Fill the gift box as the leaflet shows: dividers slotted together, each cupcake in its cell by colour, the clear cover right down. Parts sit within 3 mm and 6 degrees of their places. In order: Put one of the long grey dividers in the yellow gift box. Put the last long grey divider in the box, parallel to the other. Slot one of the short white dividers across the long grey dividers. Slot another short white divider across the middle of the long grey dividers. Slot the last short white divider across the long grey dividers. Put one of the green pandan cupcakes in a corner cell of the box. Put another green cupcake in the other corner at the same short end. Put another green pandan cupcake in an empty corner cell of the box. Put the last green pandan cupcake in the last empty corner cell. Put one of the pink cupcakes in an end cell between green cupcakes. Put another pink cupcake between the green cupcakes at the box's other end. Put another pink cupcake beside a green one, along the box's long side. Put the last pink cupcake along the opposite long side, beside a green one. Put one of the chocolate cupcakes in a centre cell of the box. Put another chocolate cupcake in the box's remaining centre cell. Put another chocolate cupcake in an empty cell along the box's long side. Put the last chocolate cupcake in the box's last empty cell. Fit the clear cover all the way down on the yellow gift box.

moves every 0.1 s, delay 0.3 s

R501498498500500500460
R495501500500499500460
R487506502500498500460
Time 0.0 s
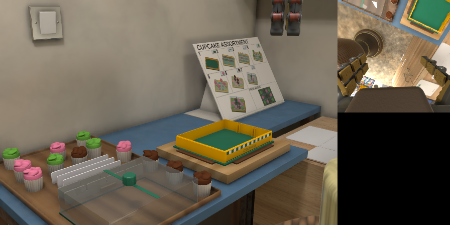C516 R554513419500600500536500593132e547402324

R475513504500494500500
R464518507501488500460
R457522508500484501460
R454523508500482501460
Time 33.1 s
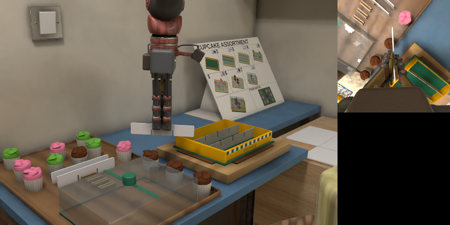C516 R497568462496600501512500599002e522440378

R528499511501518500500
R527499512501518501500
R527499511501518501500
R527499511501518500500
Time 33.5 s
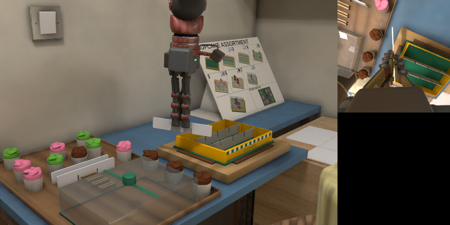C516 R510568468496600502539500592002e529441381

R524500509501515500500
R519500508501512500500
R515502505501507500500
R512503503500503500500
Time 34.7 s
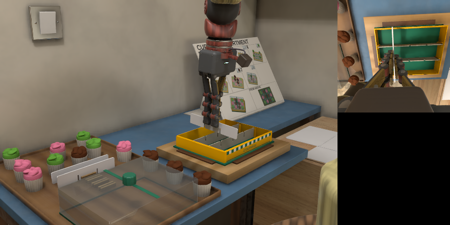C516 R529571477495600505571500570002e538445385

R501501499
R501502499
R500503499
R500503498
R500504498
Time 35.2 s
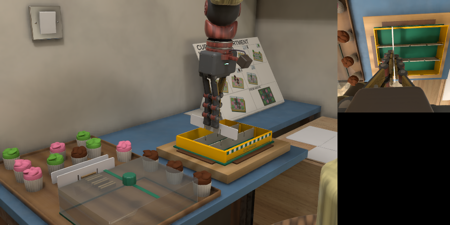C516 R529572477495600505571500570002e538445386

R501503498
R501503499
R502502498
R502500497
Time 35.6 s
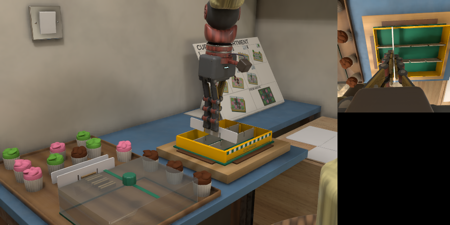C516 R529574477495600505571500570002e538446386

R503499497
R502499497
R501500497499500499500
R500501498498500498500
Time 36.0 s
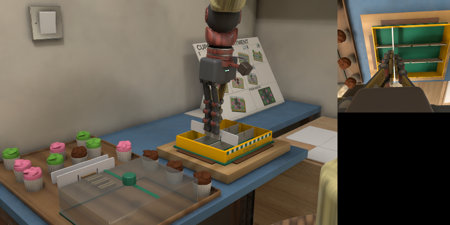C516 R529575477495600505571500570002e538447386

R500502498498500498500
R501502498498500499500
R501501499499500499500
R500502499499500498500
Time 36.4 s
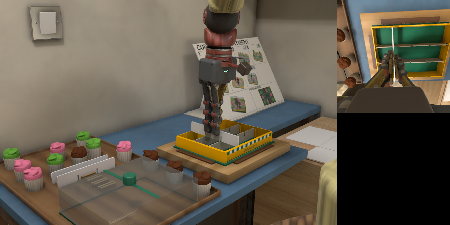C516 R529576477497600503571500570002e538448387

R500503499
R500504499
R500504499
R500503499
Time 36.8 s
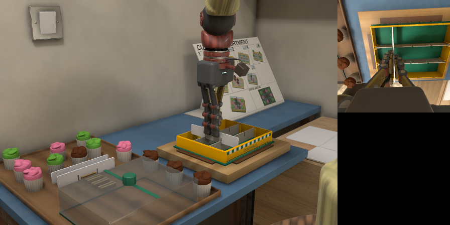C516 R529578477500600501571500570002e537450389

R500503499
R500504499
R500504499
R500503499
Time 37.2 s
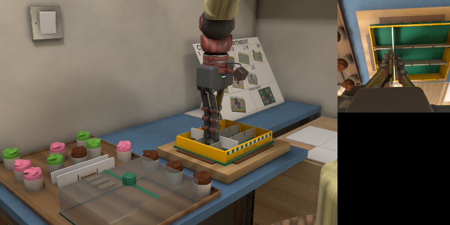C516 R529580477500600501571500570002e536451389

R501502499
R501502498
R501501498
hold
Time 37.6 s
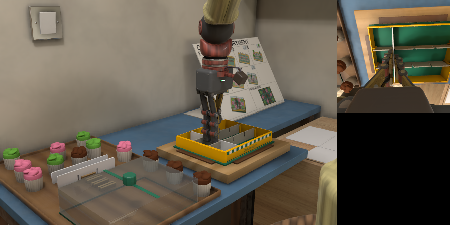C516 R529583477500600501571500570002e536453390

hold
R501498499
hold
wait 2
R500498498500500500510
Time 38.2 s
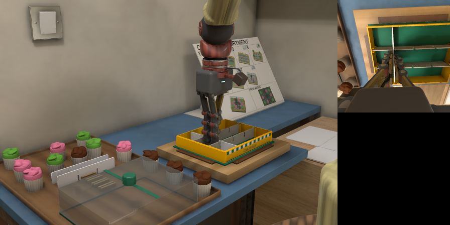C516 R529583477500600501571500570002e536453391

R500498498500500500508
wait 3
R501498499
hold
hold
